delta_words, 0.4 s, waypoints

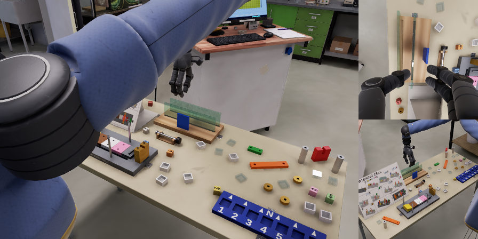R 23 538 1105, -4 100 -8, -51 -9 -85, 36, tips 0 -30 176, 15 29 178, -15 29 178. Base. Camera 727, 1 53 85, 100 -2 0

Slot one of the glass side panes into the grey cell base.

R right 57 down 27 away 37 tipleft 1 open 1t500499500i500500500m500500500
